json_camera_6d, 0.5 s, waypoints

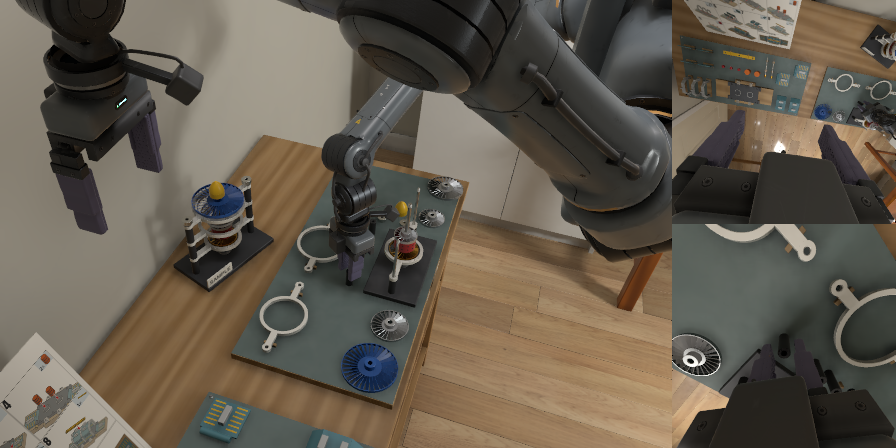R 30 95 1338, -2 74 67, -55 -57 61, 27. L -221 -37 646, -3 73 68, 32 -64 70, 94. Base. Camera 1042, 3 -73 -68
{"right": {"position": [0.030, 0.095, 1.338], "rotation": [-0.837, 0.355, -0.416, -0.547, -0.574, 0.610], "gripper": 0.027}, "left": {"position": [-0.221, -0.037, 0.646], "rotation": [-0.946, -0.240, 0.219, 0.323, -0.636, 0.701], "gripper": 0.094}, "base": [0.000, 0.000, 0.000]}

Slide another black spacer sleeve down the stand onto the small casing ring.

{"right": {"position": [0.029, 0.101, 1.343], "rotation": [-0.836, 0.355, -0.418, -0.548, -0.574, 0.609], "gripper": 0.000}, "left": {"position": [-0.221, -0.037, 0.646], "rotation": [-0.946, -0.240, 0.219, 0.323, -0.636, 0.701], "gripper": 0.094}, "base": [0.000, 0.000, 0.000]}
